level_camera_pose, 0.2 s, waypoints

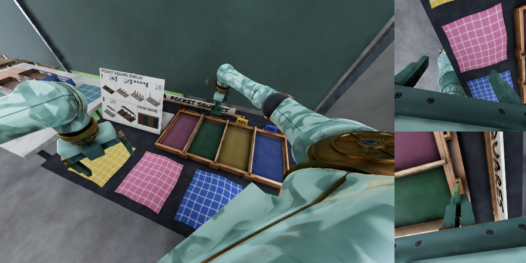R 109 486 615, -12 99 5, 36 0 93, 5. L -261 356 201, 0 100 0, 82 0 58, 110. Base. Head -35 48. Camera 1388, 0 74 67, 100 0 0
R527621404488599505536500593005 L435589300500600500582500558110 B500500500 E500500

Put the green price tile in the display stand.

R527626404488599505536500593000
